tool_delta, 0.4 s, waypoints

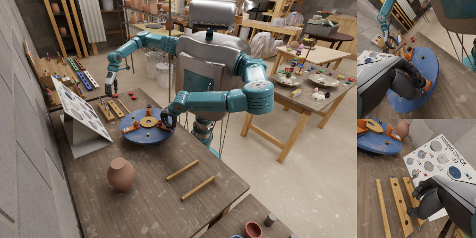R -400 594 1020, 0 100 0, -30 0 -95, 35, tips 15 22 124, 24 72 125, 6 71 126. L -27 582 705, 1 100 0, 66 0 -76, 35, tips 15 -22 124, 24 -72 126, 7 -72 125. Base. Camera 706, 2 61 79, 100 -3 0

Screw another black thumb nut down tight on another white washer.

R499500500t500499500i500500500m500500500 L502499499501501448499t500500500i500500500m500501500
